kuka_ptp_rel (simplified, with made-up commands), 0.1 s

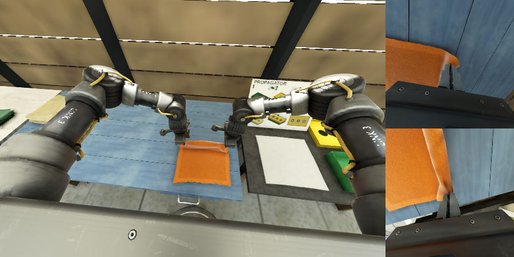R joints 89 17 -119 99 -59 -15 80, 521 -146 888, 17 1 -99, 99 1 17, 4. L joints 87 11 -116 96 -62 -16 85, 516 99 888, 18 -1 -98, 98 1 18, 4. Torso joints 822. Base. Head 5 52. Camera 125 6 1511, 61 5 -79, 9 -100 0

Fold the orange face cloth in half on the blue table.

R: PTP_REL {A1 0.12, A2 0.15, A3 -0.05, A4 1.01, A5 -0.15, A6 -1.12, A7 0.75}
R: GRIP(0.7)
L: PTP_REL {A1 0.13, A2 0.10, A3 -0.04, A4 0.98, A5 -0.12, A6 -1.07, A7 0.77}
L: GRIP(6.0)
